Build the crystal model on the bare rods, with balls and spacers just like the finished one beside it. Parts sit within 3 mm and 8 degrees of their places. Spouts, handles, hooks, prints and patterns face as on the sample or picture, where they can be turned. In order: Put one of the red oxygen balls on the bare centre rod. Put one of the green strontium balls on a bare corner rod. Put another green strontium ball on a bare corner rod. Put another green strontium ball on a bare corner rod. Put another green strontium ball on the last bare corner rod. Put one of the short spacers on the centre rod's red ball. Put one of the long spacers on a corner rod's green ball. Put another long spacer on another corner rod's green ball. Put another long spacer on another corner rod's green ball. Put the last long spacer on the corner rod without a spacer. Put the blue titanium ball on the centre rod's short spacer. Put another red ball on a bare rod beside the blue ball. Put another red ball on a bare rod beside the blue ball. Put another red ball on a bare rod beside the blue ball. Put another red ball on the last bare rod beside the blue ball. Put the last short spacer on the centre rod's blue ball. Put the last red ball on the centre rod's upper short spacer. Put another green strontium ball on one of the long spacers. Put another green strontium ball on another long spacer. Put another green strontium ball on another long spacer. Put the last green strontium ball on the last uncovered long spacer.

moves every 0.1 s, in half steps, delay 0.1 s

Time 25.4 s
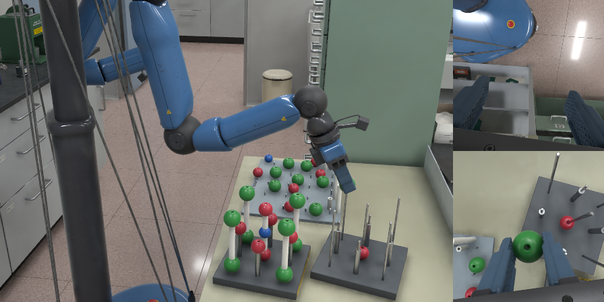C523 R573642531544590501504499400035e475616552 L455650668500600500527500596094e379603645

R500564500
R500576502
R500580502
R500580500
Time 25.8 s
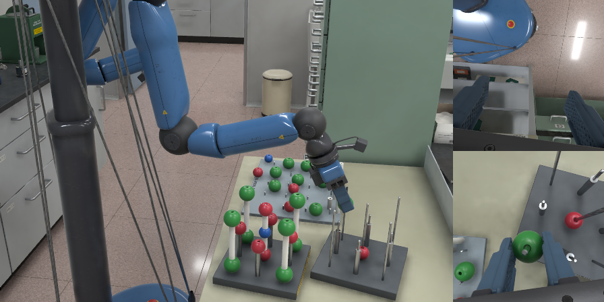C523 R573656531543590502504500400035e472617553 L455650668500600500527500596094e379603645

R500570500
R500554500
R500536502
R500524502500500500512
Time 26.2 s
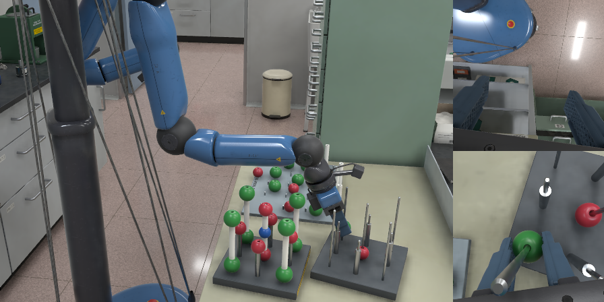C523 R573672531544590502505500400034e470617553 L455650668500600500527500596094e379603645

R500512500
R500504500
hold
hold
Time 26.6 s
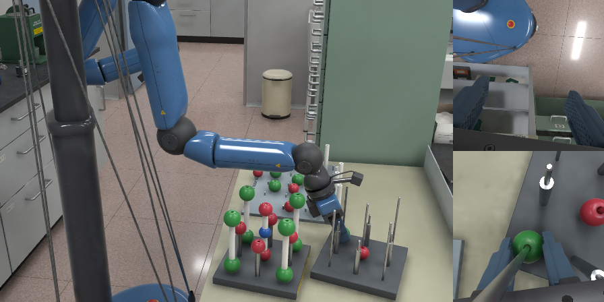C523 R573675531544590502505500400042e471617553 L455650668500600500527500596094e379603645

hold
R500500500
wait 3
R500486500
R500468500
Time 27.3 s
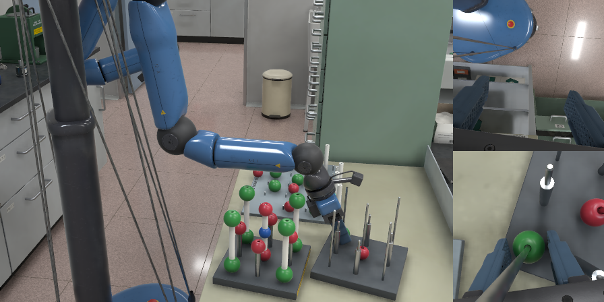C523 R573676531544590502505500400046e471617553 L455650668500600500527500596094e379603645

R500442500
R500420500
R500404500
R500396502
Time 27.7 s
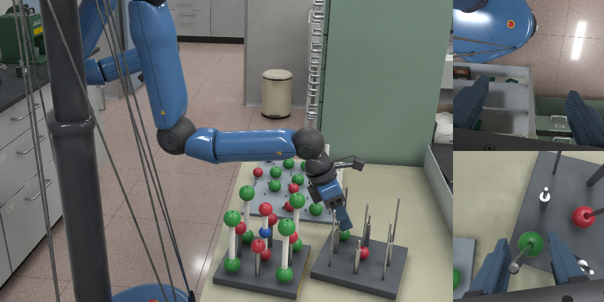C523 R573663531544590502504500400046e471617553 L455650668500600500527500596094e379603645

R499400506500498500500
R497412512500494500500
R494440527500492500500
R489468545500492500500
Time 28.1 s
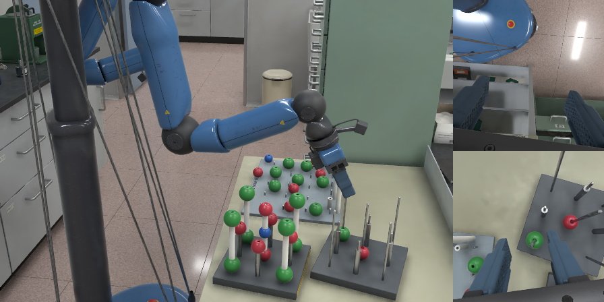C523 R572642533544590502506500400046e474616552 L455650668500600500527500596094e379603645

R485502564502488500500
R481530580502486500500
R478554585500484500500
R478566583500482500500
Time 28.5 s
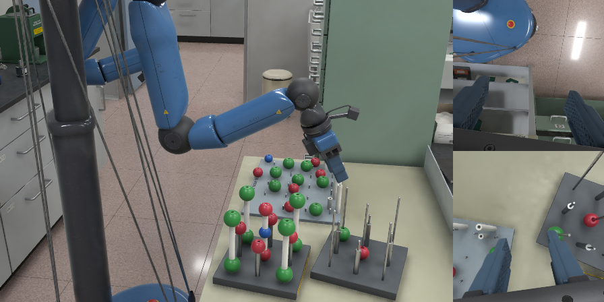C523 R569641546543590507515500401046e470617555 L455650668500600500527500596094e379603645

R480574575500484500500
R482578566500486500500
R487572546502488500500
R492562527502490500500
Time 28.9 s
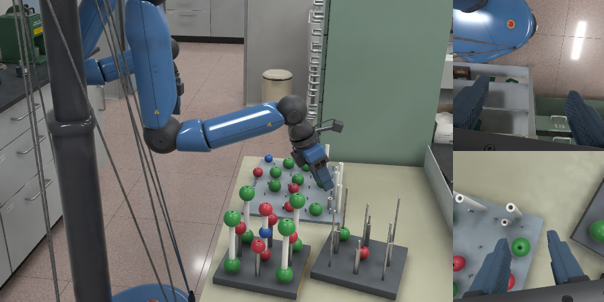C523 R565657563542590511527499404046e461618557 L455650668500600500527500596094e379603645

R497544514
R499526506500498498500
R500512502
hold
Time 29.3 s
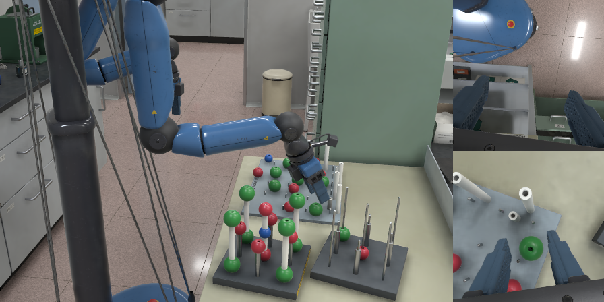C523 R564667567542590514531500405046e459618557 L455650668500600500527500596094e379603645

hold
hold
R499514498
R497528497
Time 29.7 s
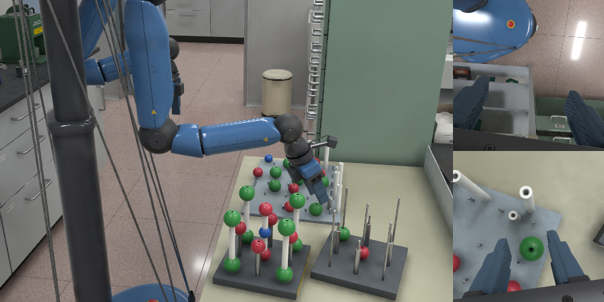C523 R564668567542590514531500405046e459618557 L455650668500600500527500596094e379603645

R498538500
R500542500
R500530500
R500512500
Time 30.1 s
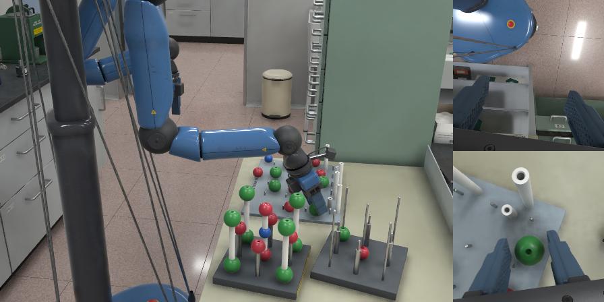C523 R563677567542590514531500405046e459618557 L455650668500600500527500596094e379603645

R500502500
hold
R498500500500500502484
hold
hold
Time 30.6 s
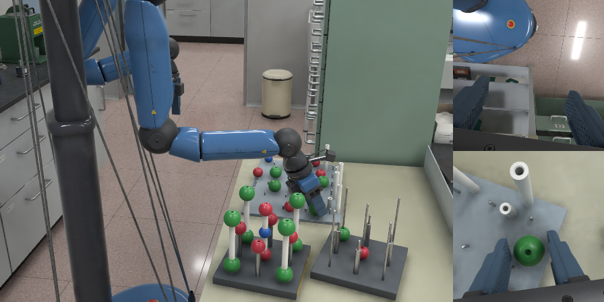C523 R563678567542590514531500405046e459618557 L455650668500600500527500596094e379603645

R502500500
hold
R500500500
R500500500500500498493
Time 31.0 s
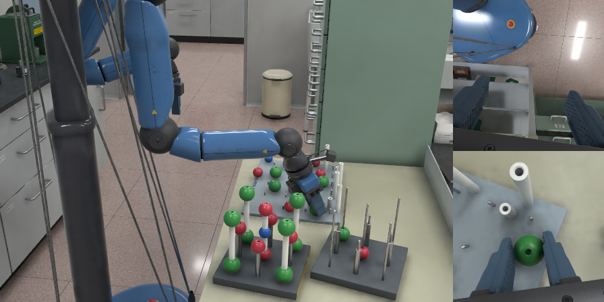C523 R563678567541590514531500405036e459618557 L455650668500600500527500596094e379603645

R500500500500500500504
R500500500500500500500
hold
hold
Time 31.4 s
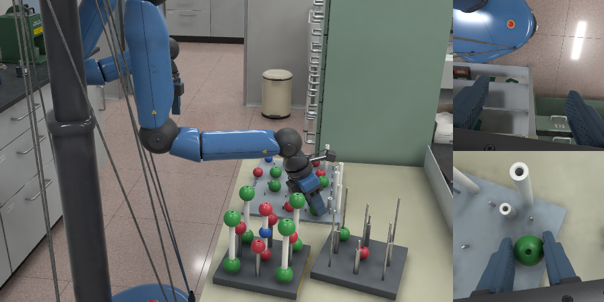C523 R563678567542590514531500405036e459618557 L455650668500600500527500596094e379603645

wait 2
R500488500
R499472496
R498454481
R499440461
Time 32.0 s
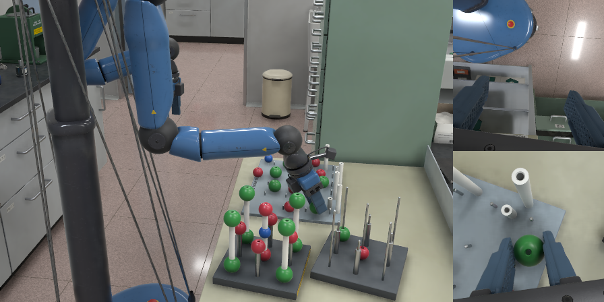C523 R563675567542590514531500405036e459618557 L455650668500600500527500596094e379603645

R498436438
R499440419
R499444409
R499446409
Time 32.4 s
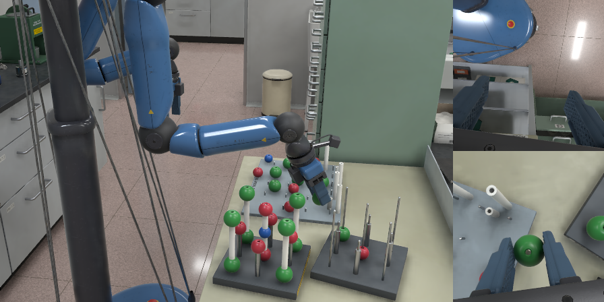C523 R563661554542590514531500405036e459618556 L455650668500600500527500596094e379603645

R499446409
R499448409
R499446407
R497446407
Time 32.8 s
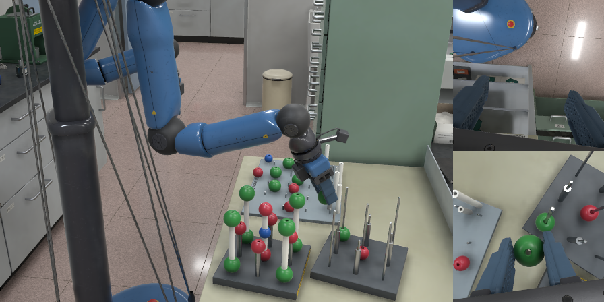C523 R562649533542590514532500405036e466617554 L455650668500600500527500596094e379603645

R497450411
R499454418
R500464430
R499476444
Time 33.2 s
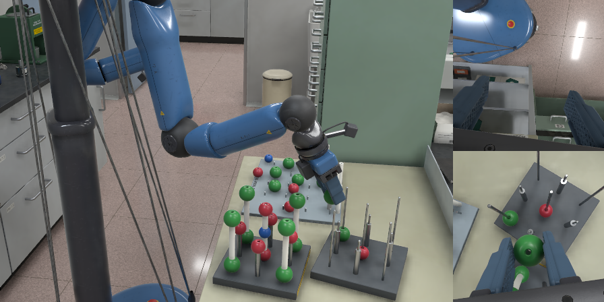C523 R562638514542590514532500405036e475616546 L455650668500600500527500596094e379603645

R499490463
R498502481
R499504494
hold
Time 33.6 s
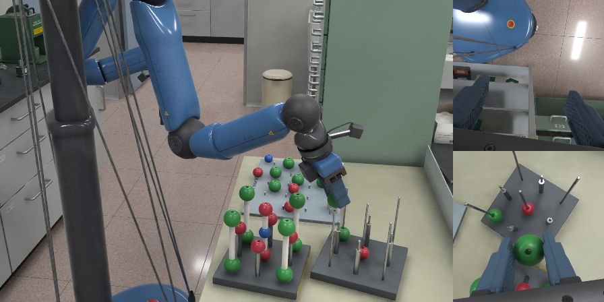C523 R561636505542590514531500405036e478614541 L455650668500600500527500596094e379603645

R500500500
hold
R500500500
R500506500
R498510500
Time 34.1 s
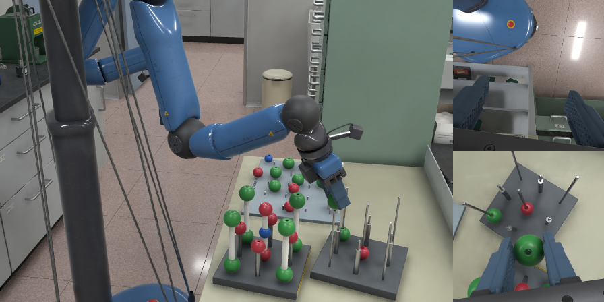C523 R561636504542590514531500405036e478614541 L455650668500600500527500596094e379603645

R498512500
R500512500
R500518500
R500526500
